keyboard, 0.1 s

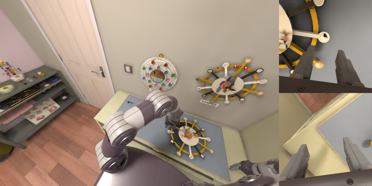R 565 698 46, 0 100 0, -63 0 77, 67. L 239 712 336, 5 100 4, -97 4 23, 42. Base. Camera 1613, 0 71 71, 100 0 0

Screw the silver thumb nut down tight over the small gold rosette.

L> a26 f2 w7 q6
